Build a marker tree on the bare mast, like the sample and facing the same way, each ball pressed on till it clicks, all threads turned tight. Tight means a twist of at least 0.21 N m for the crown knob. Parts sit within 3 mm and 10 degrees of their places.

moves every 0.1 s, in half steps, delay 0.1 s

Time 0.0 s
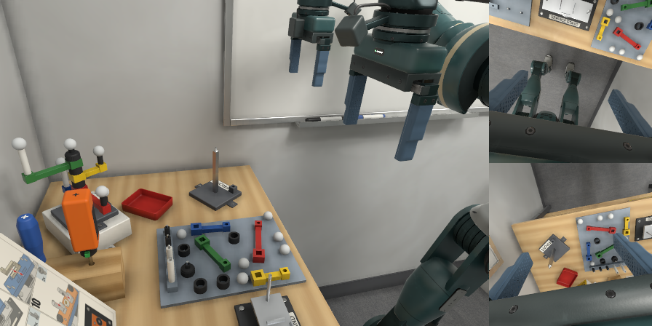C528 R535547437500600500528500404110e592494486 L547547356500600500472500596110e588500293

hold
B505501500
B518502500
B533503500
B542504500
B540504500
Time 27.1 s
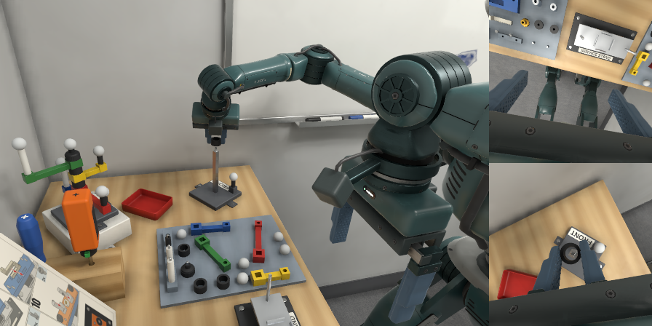C528 R485596455497585552600501503026e547546471 L538574320500600500472500596110e584530261

R499506499500500497500
R499512499
R499516499
R500518500
R500520500
R500522500
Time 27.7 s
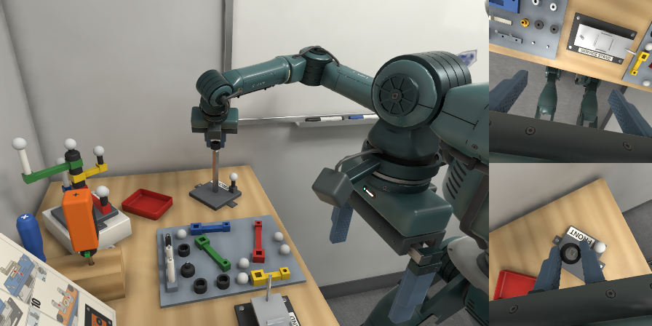C528 R484599455498585552600500503026e546547470 L538574320500600500472500596110e584530261

R500534500
R500552500
R500570500
R500580500e492518494
R500586500
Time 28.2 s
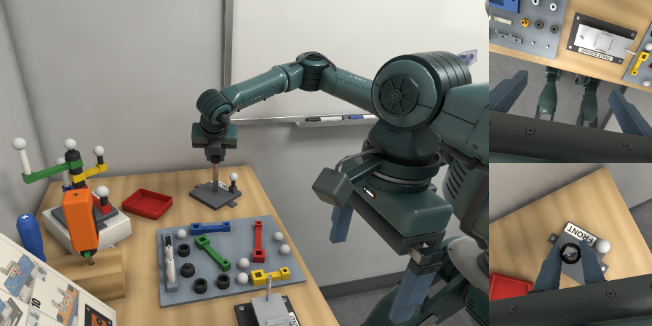C528 R485614455498585553600500503026e545552469 L538574320500600500472500596110e584530261

R499584499
R499574499
R500560500
R500540500
R500520500
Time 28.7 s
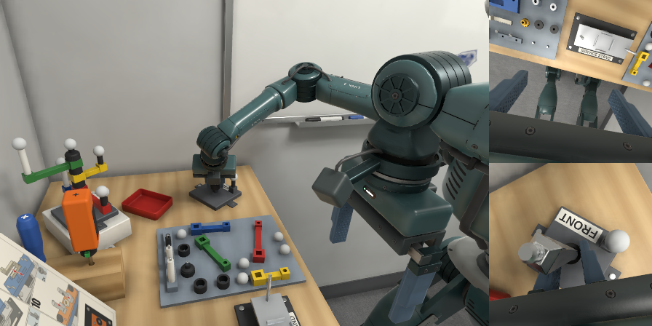C528 R484632455498585553600500503026e542557467 L538574320500600500472500596110e584530261

R500508500
hold
hold
R500506500499500499512
hold
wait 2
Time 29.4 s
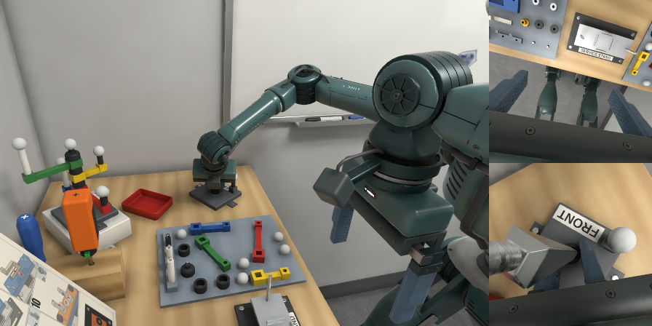C528 R484634455498585552600500503026e542558467 L538574320500600500472500596110e584530261

hold
hold
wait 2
R499498496
R499490490
R499480476497490500500
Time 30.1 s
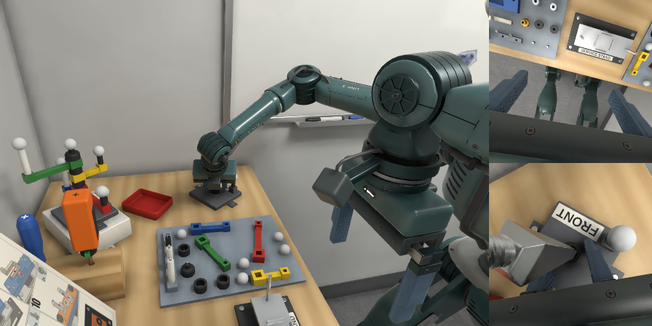C528 R484634454498585552600500503038e541558467 L538574320500600500472500596110e584530261

R501474460492474500500
R501476449486454497500
R499480445480436494500e522488526
R499484442478426491500e526486527
R502488442479422487500
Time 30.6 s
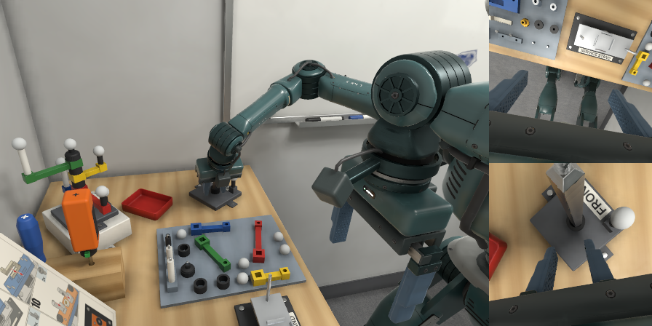C528 R484628440481592534587500549038e546555472 L538574320500600500472500596110e584530261

R505492445480422483500
R506492446482422481500
R509496446486422480500
R512498446489422477500
R512498446492424477500
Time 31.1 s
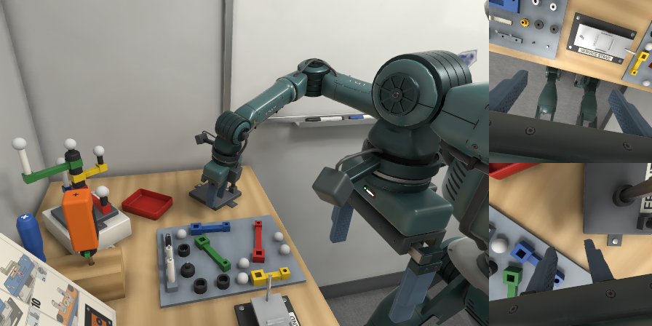C528 R487627425485599506532499595038e547555473 L538574320500600500472500596110e584531261

R511498451496432479500e475490471
R511504453499444482500
R509508458500456486500
R508510468500470492500
R503508480500484497500
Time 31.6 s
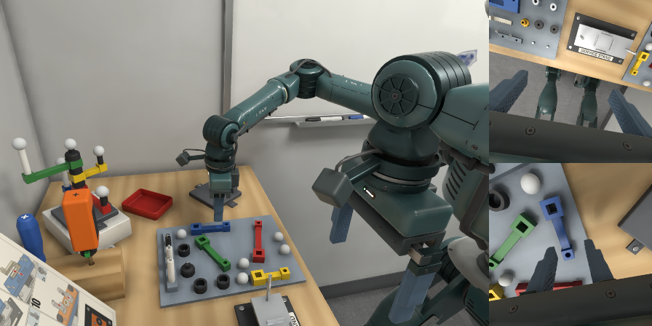C528 R489628414499600501484499599038e541554465 L538574320500600500472500596110e584531261

R503506492
R500504497500500500500
hold
R500500500
hold
R500506500500500500487
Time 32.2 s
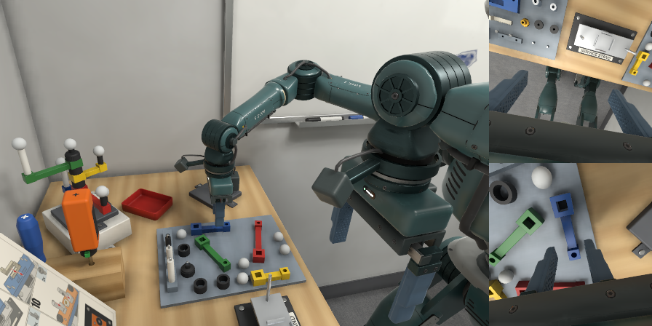C528 R489629412499600501482499598038e540555465 L538574320500600500472500596110e584531261

R499518501
R500530503499502499500
R499536501
R500532500
R500520500
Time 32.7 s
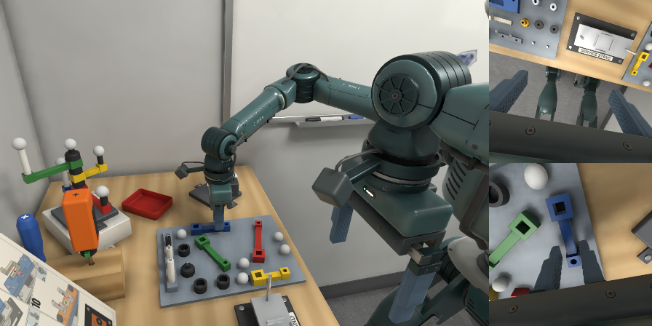C528 R489635413500600500483500599025e539558464 L538574320500600500472500596110e584531261

R501510501
hold
hold
hold
R500500500500500500475
hold
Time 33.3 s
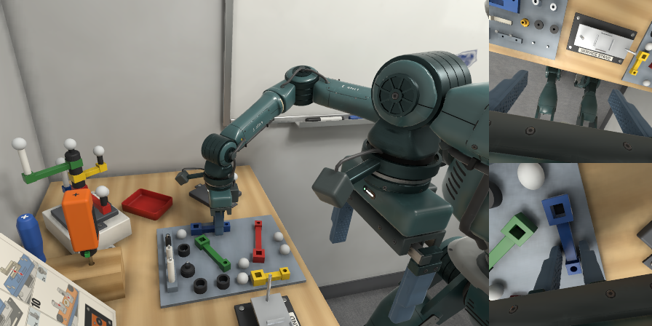C528 R489637413500600500483500599024e539558464 L538574320500600500472500596110e584531261

hold
hold
hold
hold
R500494500
R500484500
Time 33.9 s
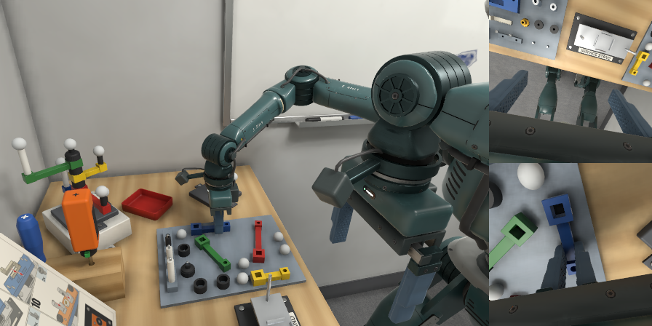C528 R489637413500600500483500599013e539558464 L538574320500600500472500596110e584531261

R498466507500494500500
R497446517500480500500
R494428528500458500500
R491416542500432500500
R489416552500418500500e524474524
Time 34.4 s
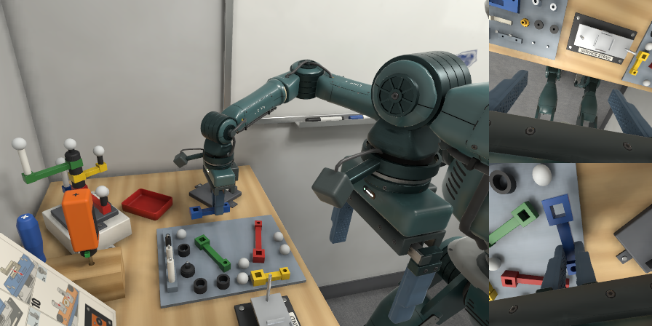C528 R488621419500600500454500589013e544554469 L538574320500600500472500596110e584531261

R491422554501414499500
R489432552501412499500
R489438552501410499500
R489442555500412500500
R489446558500410500500
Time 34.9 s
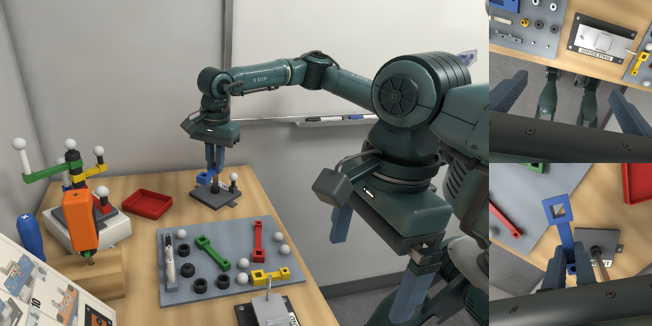C528 R485602434500600500404500527013e549550474 L538574320500600500472500596110e584530261

R488452562500410500500
R485456568503410500500e508488506
R482466576503414500500
R483480583501418501500
R485500579500430500500
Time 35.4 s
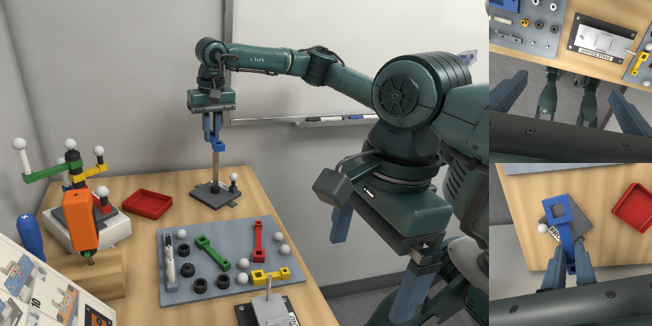C528 R481592453500600501414500448013e552549476 L538574320500600500472500596110e584530261

R486518566500444500500
R488526551501462501500
R492522535501478501500
R495514518
R498508507
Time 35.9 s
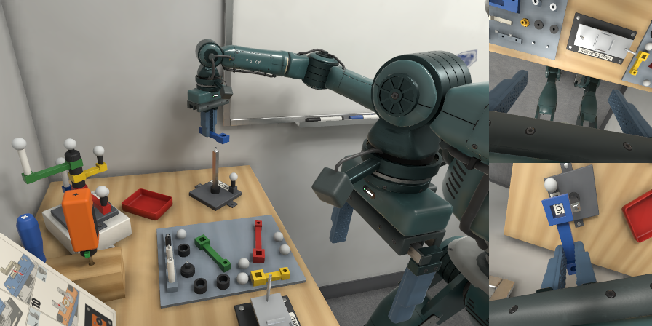C528 R479597466499600501434500425013e553551477 L538574320500600500472500596110e584530261

R500502500501498499500
hold
R500500500500500500500
hold
R500500500
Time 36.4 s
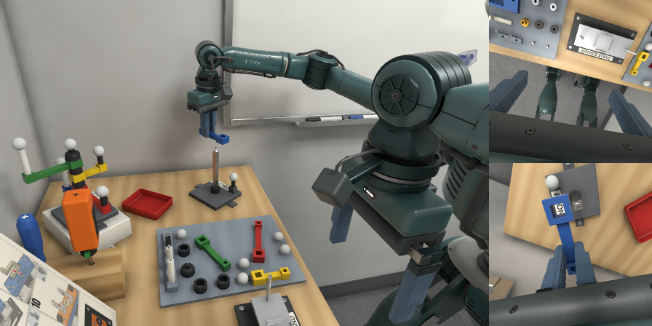C528 R479597466500600502435501424013e553551477 L538574320500600500472500596110e584530261

R494502494
R483504486
R478506483
R482508487499500501500
R489512494
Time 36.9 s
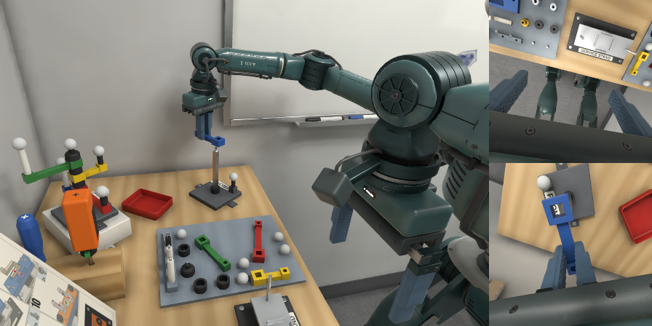C528 R475599463499600501435501424013e549551474 L538574320500600500472500596110e584530261

R496516499
R499518499
R500518500
R500526500
R500540500499502499500
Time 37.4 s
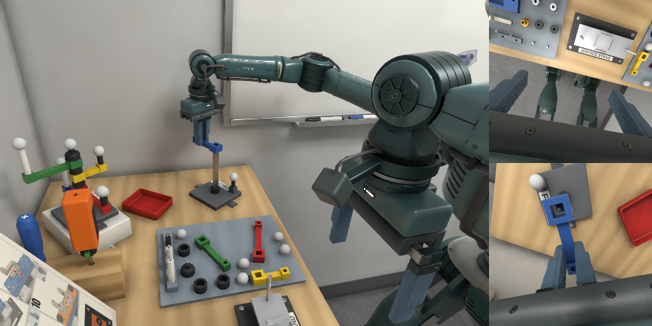C528 R474603463499600501435500424013e549552474 L538574320500600500472500596110e584530261

R500554500
R500566500500500500500e499514501
R500572500e497514500
R500572500
R500570500
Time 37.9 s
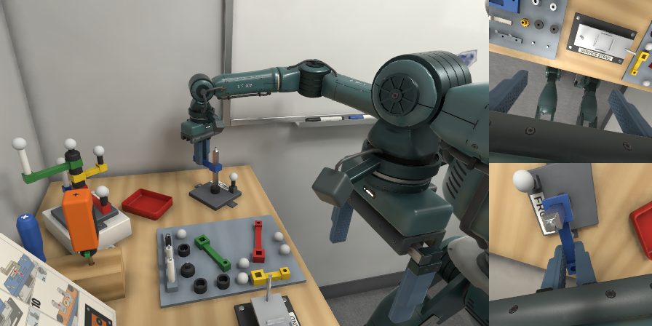C528 R475622463500600501435501424013e548557474 L538574320500600500472500596110e584530261

R500560500
R500542500
R500524500
R499510499
R500504500
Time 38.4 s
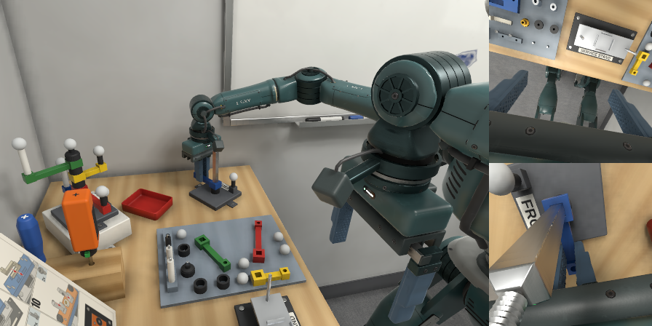C528 R474632463500600501435500424013e547561474 L538574320500600500472500596110e584530261

hold
hold
R500502500500500500512
hold
hold
hold
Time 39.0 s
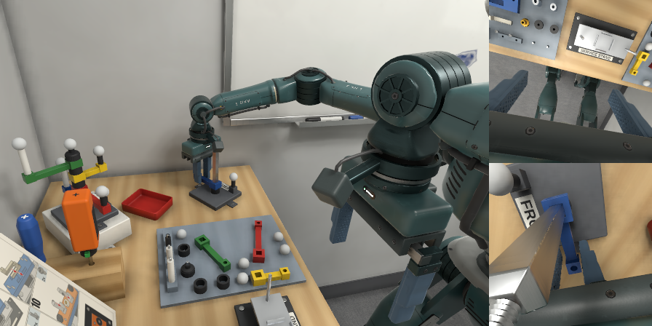C528 R474632463500600501435500424025e547561473 L538574320500600500472500596110e584530261

R499494501
R496484504
R490468507500504500500
R486448508499508499500
R483428494496516496500
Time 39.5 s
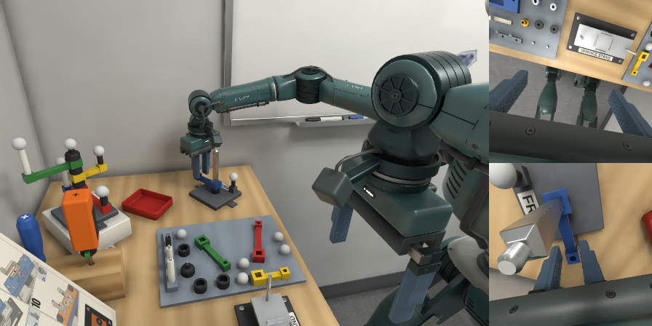C528 R473625464500600500432500426025e546559473 L538574320500600500472500596110e584530261

R482412467492526491500
R490422435489534491500
R500450405487538490500
R509476388486540491500e489484483
R515492380483544491500
